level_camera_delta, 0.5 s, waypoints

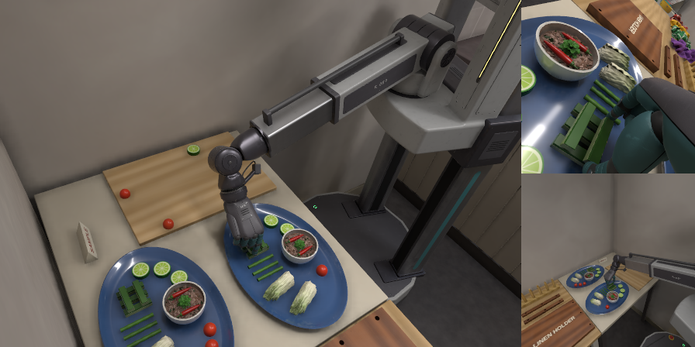R 47 841 610, -1 100 2, 55 2 -84, 33, tips 15 9 123, 15 80 123, 7 33 72, -8 29 66, -17 31 58. Base. Camera 879, 7 70 72, 100 -9 0

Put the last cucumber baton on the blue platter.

R501503498500500500507t500495499i500506499m500501502r500500502l501500501 B500500500
